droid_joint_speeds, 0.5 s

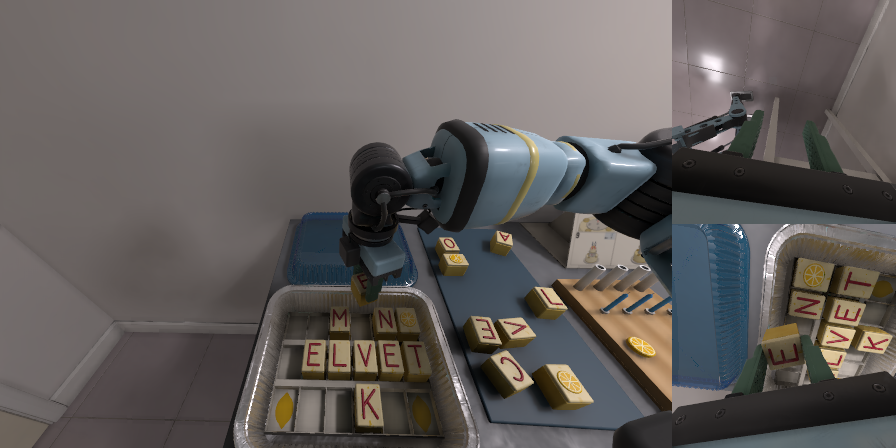R joints 135 33 -96 112 -80 88 -22, 458 -113 119, 1 -1 -100, -98 -18 -1, 41. L joints 123 85 -72 131 103 -104 -54, 354 382 159, 1 0 -100, 98 -19 1, 50. Torso joints 341. Base. Head -10 38. Camera 221 -16 454, 77 -14 -62, -18 -98 0

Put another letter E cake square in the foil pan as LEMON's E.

[-0.03, -0.45, -0.05, -0.21, -0.01, -0.11, 0.86, 0.64, 0.00, 0.00, 0.00, 0.00, 0.00, 0.00, 0.00, 0.55, 0.000, 0.000, 0.000, 0.000, 0.00, 0.00]
